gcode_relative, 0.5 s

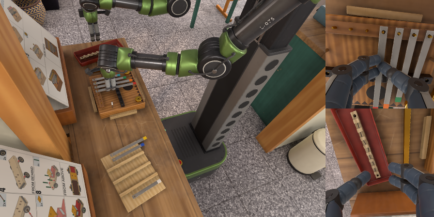R 527 -344 147, 0 0 -100, -1 100 0, 28, tips 0 -23 145, 12 22 147, -12 22 147. L 522 -85 72, 0 0 -100, 1 -100 0, 0, tips 0 6 145, 12 -7 147, -12 -7 147. Base. Camera 618 556 808, -30 -51 -81, -92 36 12

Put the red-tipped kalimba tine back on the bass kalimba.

T1 G91 G1 X0.0 Y0.0 Z0.0 A0.0 B0.0 C0.0 S28.2
T2 G91 G1 X0.0 Y0.0 Z0.0 A0.0 B0.0 C0.0 S6.2
T2 M100 (thumb) 0.0 15.2 4.5
T2 M100 (index) 0.0 -10.6 3.0
T2 M100 (middle) 0.0 -11.6 3.7
